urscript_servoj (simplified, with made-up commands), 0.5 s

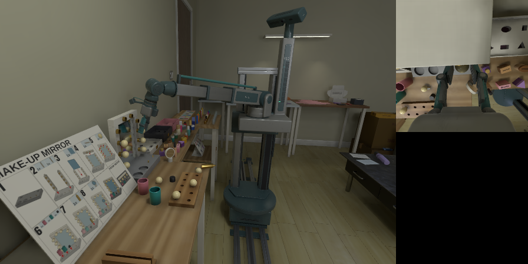R joints 44 98 173 178 -14 -85 46, 627 -632 184, -1 -33 -94, -100 1 0, 36. Torso joints 573. Base. Camera 1605 -189 492, -94 -15 -29, -16 99 1
servoj([0.7673, 1.7151, 0.173, 0.178, -0.2428, -1.4851, 0.8102])
rq_move(161)
set_torso([0.573])
set_base([0.000, 0.000, 0.0000])

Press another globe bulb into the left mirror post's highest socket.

servoj([0.7338, 1.7362, 0.177, 0.183, -0.2227, -1.5486, 1.0185])
